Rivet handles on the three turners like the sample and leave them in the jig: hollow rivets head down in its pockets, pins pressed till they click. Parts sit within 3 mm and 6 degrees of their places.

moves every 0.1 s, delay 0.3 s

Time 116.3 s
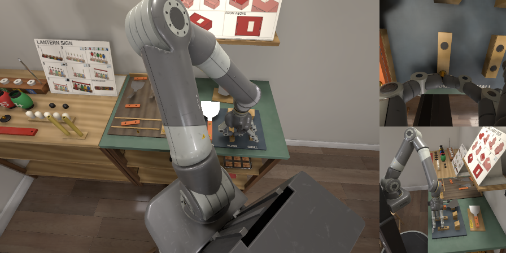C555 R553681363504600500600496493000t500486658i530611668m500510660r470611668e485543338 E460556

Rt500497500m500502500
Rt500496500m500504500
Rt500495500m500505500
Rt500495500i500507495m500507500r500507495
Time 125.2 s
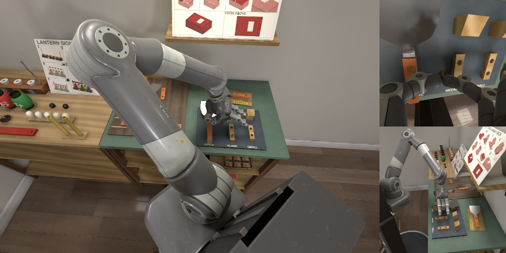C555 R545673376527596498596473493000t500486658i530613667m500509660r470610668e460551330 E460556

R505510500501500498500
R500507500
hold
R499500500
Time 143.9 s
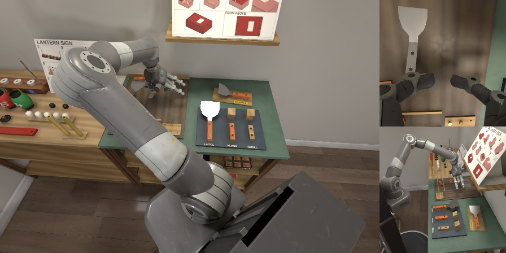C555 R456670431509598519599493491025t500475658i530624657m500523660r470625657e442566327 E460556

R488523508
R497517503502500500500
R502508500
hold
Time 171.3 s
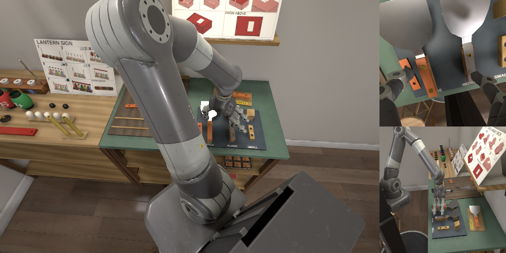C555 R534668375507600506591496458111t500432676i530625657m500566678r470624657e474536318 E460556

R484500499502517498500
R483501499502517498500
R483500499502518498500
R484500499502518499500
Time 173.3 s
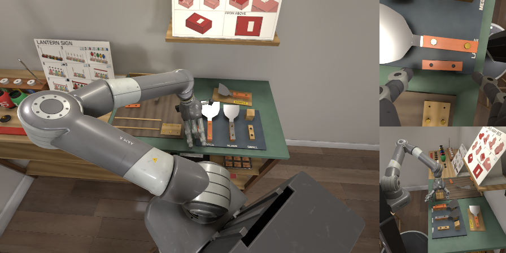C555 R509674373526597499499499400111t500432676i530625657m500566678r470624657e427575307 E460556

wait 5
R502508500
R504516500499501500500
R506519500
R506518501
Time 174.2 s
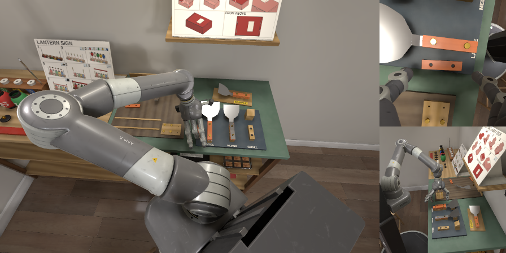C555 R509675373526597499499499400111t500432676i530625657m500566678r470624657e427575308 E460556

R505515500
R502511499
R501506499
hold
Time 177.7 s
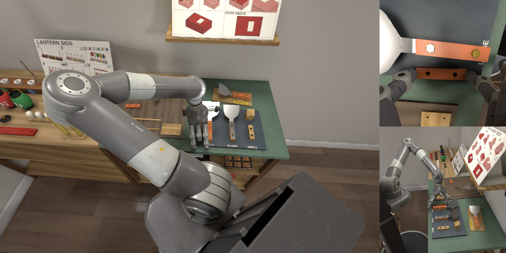C555 R513684373514599498499498400090t500440676i530606671m500553678r470605671e434572320 E460556

R498491500
R497489500t500506500m500495500
R497490500t500505500m500495500
R498494500t500505499
Rt500504500i500519486m500495493r500519486
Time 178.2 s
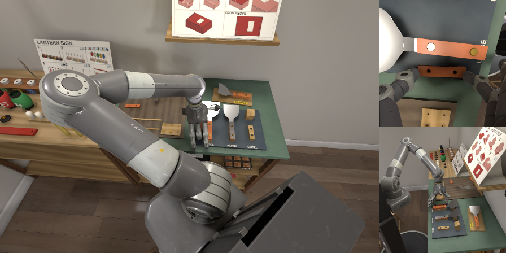C555 R512681373514599498499498400080t500445676i530606671m500548678r470605671e434570318 E460556

Rt500504499
Rt500505497m500498493
Rt500505495m500497492
Rt500505493m500496493r500502498
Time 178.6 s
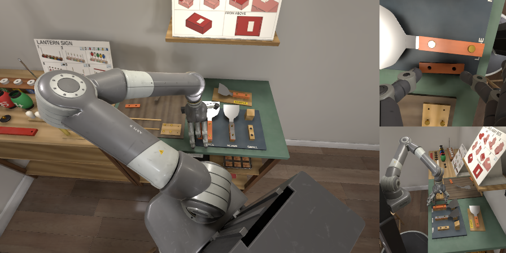C555 R511679373514599498499498400068t500450676i530620661m500541673r470619662e434569316 E460556

Rt500505493m500496493
Rt500504492m500496494
Rt500504493m500496496
Rt500503494m500496498
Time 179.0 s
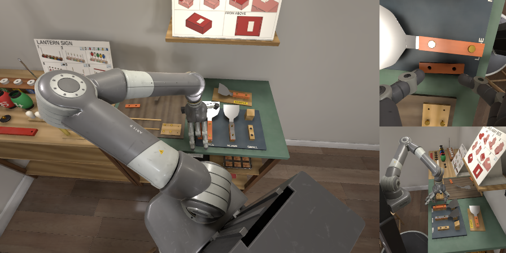C555 R511679373514599498499498400056t500457669i530625657m500536664r470624657e434569316 E460556

Rt500503495m500496499
Rt500502496m500495500
Rt500503498m500495500
Rt500503499m500495500
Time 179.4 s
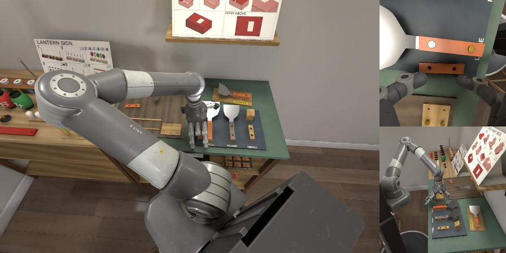C555 R511679373514599498499498400045t500463660i530625657m500531660r470625657e434569316 E460556

Rt500504500m500495500
Rm500495500
Rt500506500m500495500
Rt500506500m500495500
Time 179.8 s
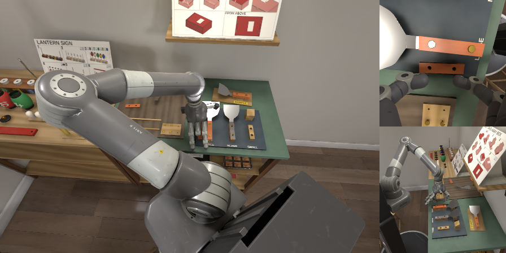C555 R511679373514599498499498400037t500465658i530625657m500526660r470625657e434569316 E460556

Rm500495500
Rt500505500m500495500
Rt500504500m500495500
Rt500505500m500495500
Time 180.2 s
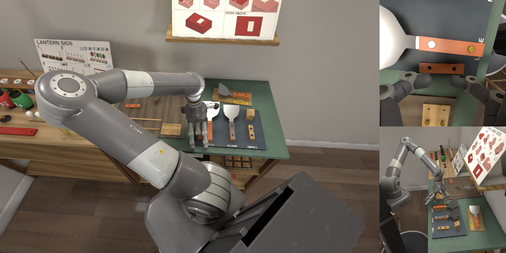C555 R511679373514599498499498400025t500471658i530625657m500520660r470625657e434569316 E460556

Rt500505500m500495500
Rt500505500m500495500
Rt500505499m500495500
Rt500505499m500495500
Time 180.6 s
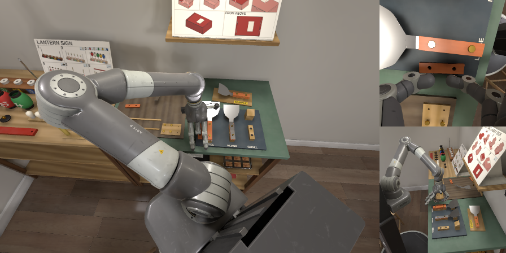C555 R511679373514599498499498400015t500476658i530625657m500514660r470625657e434569316 E460556

Rt500505499m500496500
Rt500505500m500497500
R500500498500500499500t500499500m500510500
R501503493501500494500t500494500m500513500
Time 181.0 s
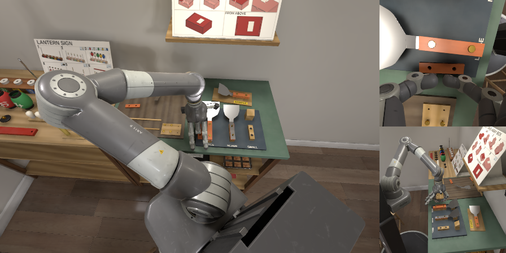C555 R511679373514599498499498400003t500482658i530625657m500508660r470625657e434569316 E460556

R502507486503499488500t500494500m500512500
R502509482503499484500
R503509481503499483500
R504508484503499485500
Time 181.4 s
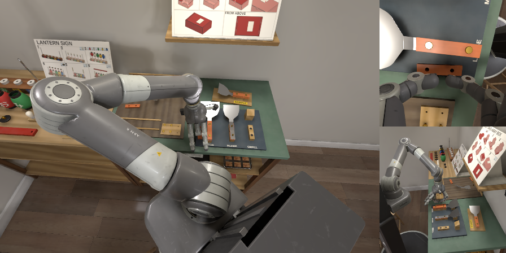C555 R512681370523597500500500400016t500479658i530625657m500518660r470625657e428575310 E460556

R503506488503499488500
R502503493
R500501498500500498500
hold
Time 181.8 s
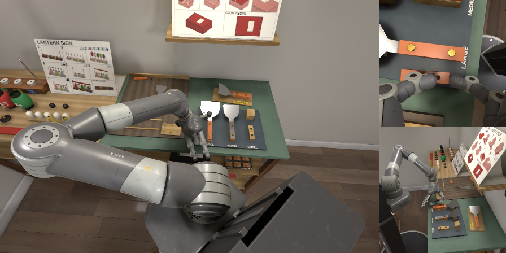C555 R514684363544590505501505400020t500477658i530625657m500521660r470625657e418592293 E460556

hold
hold
R501500501
hold
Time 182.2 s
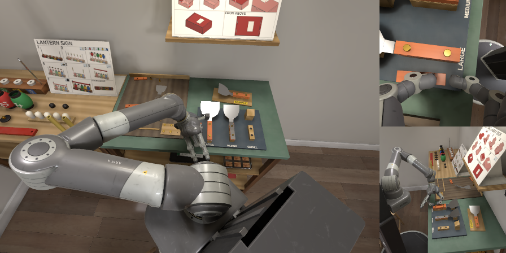C555 R514684363546589505502505400021t500477658i530625657m500521660r470625657e417594292 E460556

R500503500
R500506500
R500507501
R500507501
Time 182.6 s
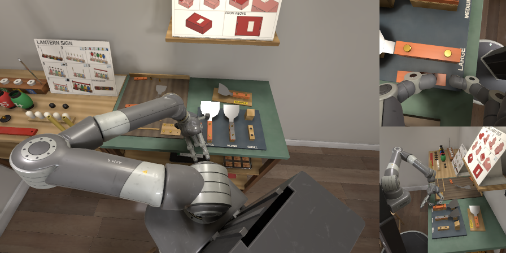C555 R514685363545589505501505400021t500477658i530625657m500521660r470625657e417594292 E460556

hold
hold
Rt500505501m500495500
hold
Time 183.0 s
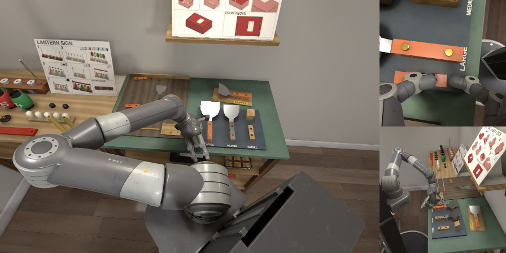C555 R514687363546589505502505400020t500477657i530625657m500521660r470625657e417595293 E460556

Rm500495500
Rt500503501m500495500
Rt500498501m500495500
Rt500498500m500499499
Rt500500499i500497502m500497497r500496504
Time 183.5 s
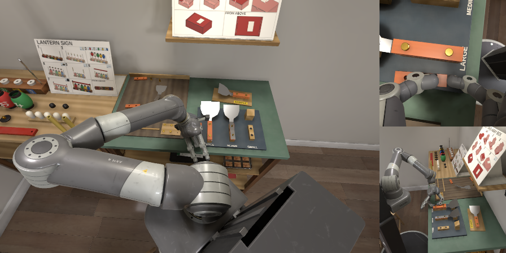C555 R514687363545589505502505400011t500482657i530625657m500516660r470625657e417595293 E460556

Ri500495505r500493506
Rt500502500i500493506m500496498r500493506
Ri500492506r500494505
Ri500493505r500494505
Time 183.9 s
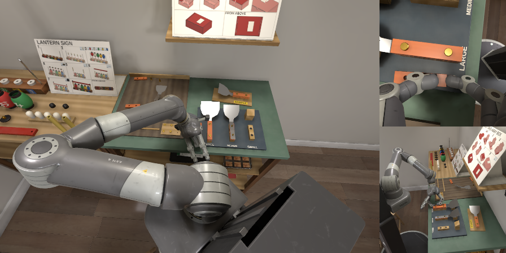C555 R514687363545589505501505400011t500481657i530623659m500515660r470623658e417595293 E460556

Ri500495504
Ri500494504r500498501
hold
R499501498500502500500i500498501r500502499
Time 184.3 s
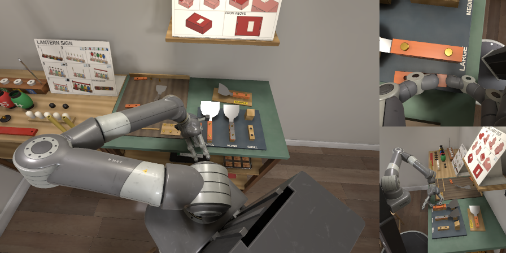C555 R514687363546589505502505400011t500481657i530614666m500515660r470615666e417595293 E460556

R498501497500504500500i500498501
R496501495499507500500
R495502493499510500500
R493502491500513500500r500499501
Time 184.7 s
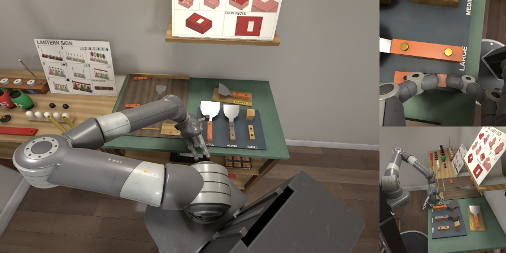C555 R514687363546589504499505400010t500481657i530609669m500515660r470612667e416596292 E460556

R492502489500515500500
R492502489499516500500
R492502490499517501500r500501499
R492502489499517501500
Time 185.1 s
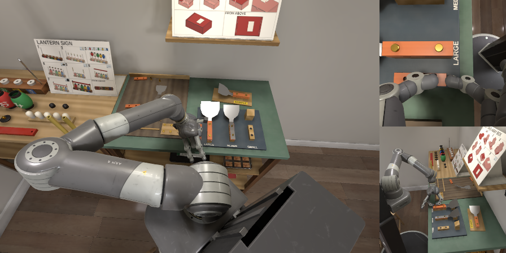C555 R511687360546589497483506402010t500481657i530608669m500514660r470615665e415599291 E460556

R491502489499517500500
R492502490499517500500
R493502491499516501500
R494502493499513501500
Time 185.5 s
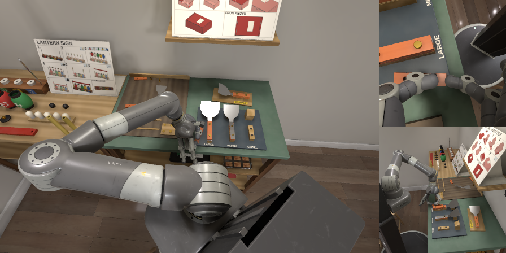C555 R508687355543589486460505409010t500480657i530608669m500514660r470612667e415602293 E460556

R495501494499511500500
R497501496499508500500t500502500
R498500497499505500500m500499500
Rt500501500m500499500
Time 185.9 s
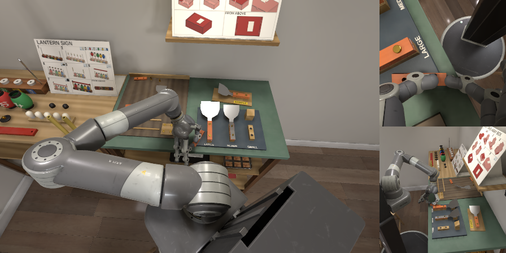C555 R505687352539589476439505421006t500482657i530608669m500511658r470612668e415603295 E460556

Rt500501500m500498500
hold
Rt500502500
Rm500499500
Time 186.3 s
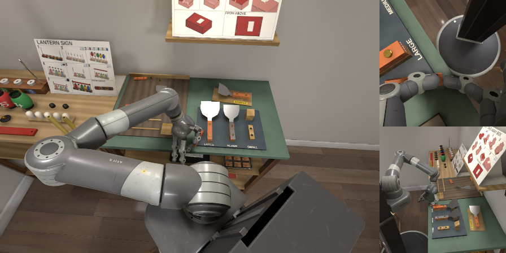C555 R504687351538589474436505423004t500483657i530608669m500511658r470612668e416603296 E460556

R500498500m500499500
R500493500t500501500m500499500
R500490502500497501500i500501500r500505496
R501492504501491502500t500497500i500506496m500505501r500508494
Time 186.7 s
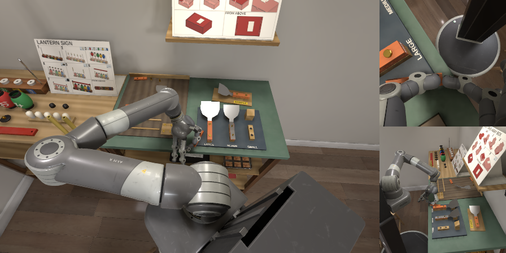C555 R504687351538589474436505423001t500485657i530608669m500509658r470612668e416602296 E460556

R501495506502486504500t500492501i500513491m500511502r500509493
R501496507501483505500t500491501i500514489m500513502r500507495
R501497509501482505500i500511491r500505496
R501497509501482505500t500496500m500505500r500506495
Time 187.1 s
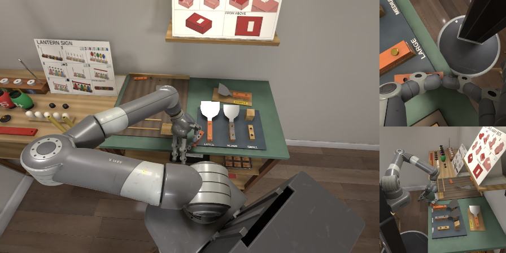C555 R504684352538590478443504418003t500484657i530611667m500511659r470615665e416598294 E460556

R500497508501482505500i500505496
R500497508500482505500
R501497509500482505500i500502498
R502497510500482505500
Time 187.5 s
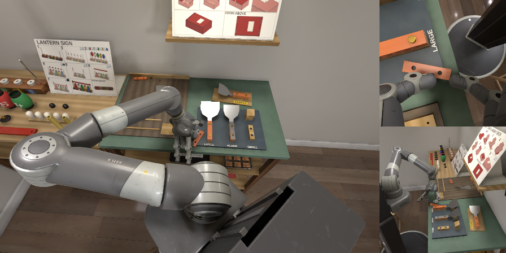C555 R505682356535593489468501405022t500476658i530622659m500522660r470623659e418590292 E460556

R502497509499483505500
R501497509499483505500
R501497508499482504500
R502498506498482504500
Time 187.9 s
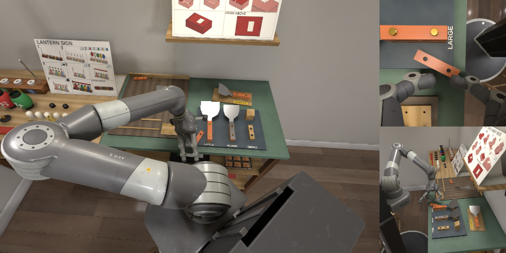C555 R505681361529596498495499400023t500476658i530625657m500522660r470623658e422579295 E460556

R502498504498483504500
R502499504498483505500e520471510
R502499502497482504500e522472512
R502499501497482504500
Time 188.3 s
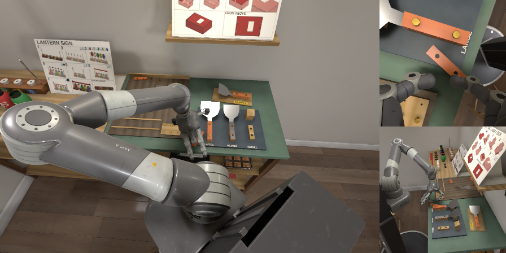C555 R505680364522597502522497403024t500475658i530625657m500522660r470623658e429568299 E460556

R502500499497483504500
R503501497496483503500
R503501496496482503500
R502502495496482503500
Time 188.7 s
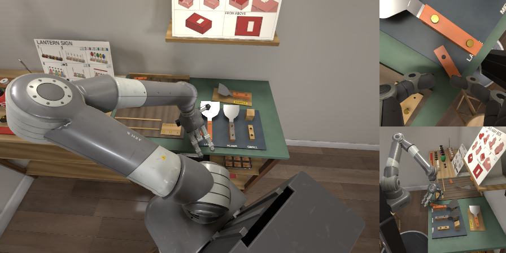C555 R506680364515599503548495413024t500475658i530625657m500522660r470623658e439557304 E460556

R503503493496483503500
R503503492495483502500
R503503492495484501500
R502504494496487501500
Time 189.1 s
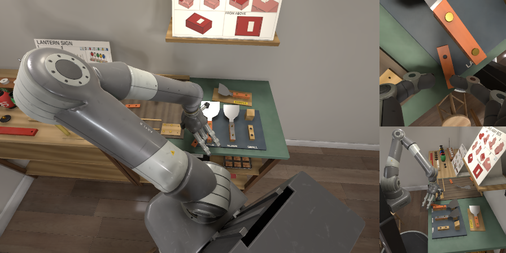C555 R507681362510599500571493430024t500475658i530625657m500522660r470623658e447549308 E460556

R502504496497491501500
R501502498499495501500
hold
R500500500
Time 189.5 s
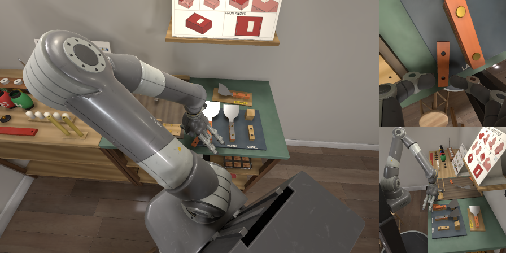C555 R508683359508600496585490448024t500475658i530625657m500522660r470623658e452546311 E460556

hold
R500502500
R501508500501502502500
R502512500502502504500
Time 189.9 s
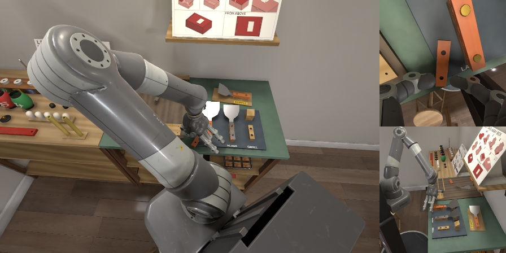C555 R508683359508600495586491450024t500475658i530625657m500522660r470623658e453546312 E460556

R503511501
R501508500
hold
R500501499
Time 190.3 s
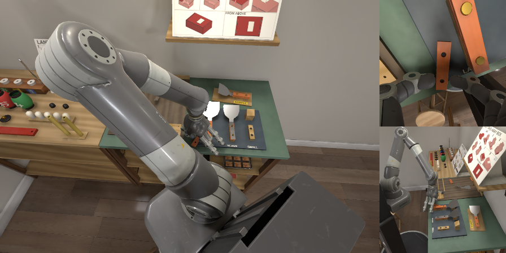C555 R509687359504600497586495449024t500475658i530625657m500522660r470623658e455546317 E460556

hold
R500500500t500505500m500495500
hold
Rt500505500m500495500
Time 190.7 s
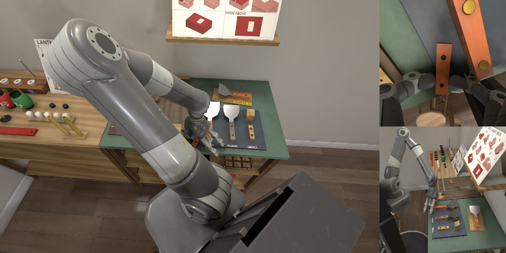C555 R509688359504600497586495449024t500475658i530625657m500522660r470623658e456546318 E460556

Rt500501500m500499500
Rt500500499i500498502m500497498r500500499
Rt500501499i500493506m500496498r500497503
Rt500502499m500495498r500495504
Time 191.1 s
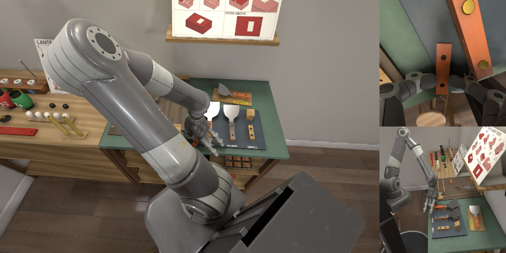C555 R509688359504600497586495449017t500479658i530625657m500519661r470623658e456546318 E460556

Ri500493506m500496499r500495504
Ri500492506r500496503
Rr500494504
Rt500502499i500497502
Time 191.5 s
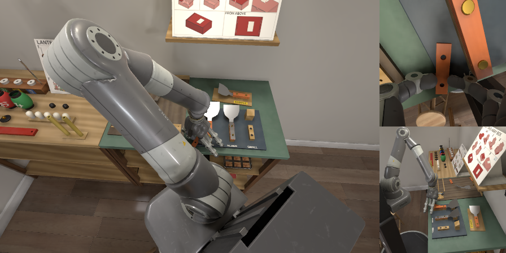C555 R509688359504600497586495449016t500479658i530618662m500518660r470618663e456546318 E460556

R500499500i500497502r500495503
R500496500i500496502r500494503
R500493500t500503499r500494503
R500491500i500496502
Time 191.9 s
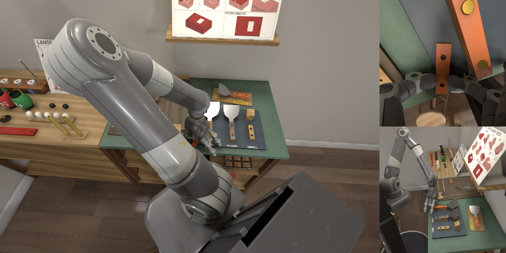C555 R509688359504600497586495449016t500479658i530612667m500518660r470611667e456546317 E460556

R500493500i500497502
R500497500
hold
hold
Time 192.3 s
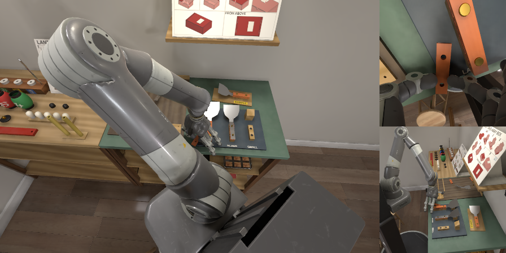C555 R509685359504600497586495449015t500479658i530607670m500518660r470606670e456544314 E460556

hold
R500493500
R501485500500499500500
R504476501500495500500
R509471503500490500500
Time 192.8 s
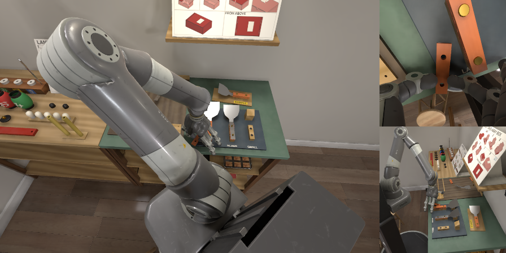C555 R509684359504600497586495449015t500479658i530606671m500518660r470605670e456544313 E460556

R524478508500488500500
R539489513500488500500
R546496516500488500500
R546499515500488500500
